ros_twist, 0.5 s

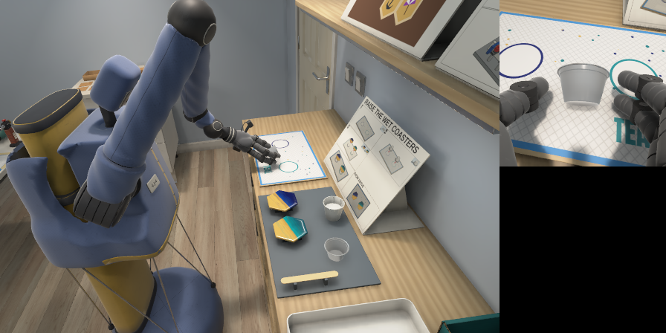R 572 190 45, 79 22 -57, 25 -97 -1, 79, tips 0 -52 176, 15 50 178, -15 50 178. Base. Camera 574 -976 746, -7 83 -55, 100 2 -8

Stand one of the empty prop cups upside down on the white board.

twist: {linear: {x: 0.004, y: 0.000, z: -0.011}, angular: {x: -0.01, y: 0.00, z: -0.03}}
gripper: {position: 0.054}
thumb: {thumb_x: 0.000, thumb_y: 0.029, thumb_z: 0.000}
index: {index_x: 0.000, index_y: -0.030, index_z: 0.000}
middle: {middle_x: 0.000, middle_y: -0.027, middle_z: 0.000}
cmd_vel: {linear: {x: 0.000, y: 0.000}, angular: {z: 0.000}}
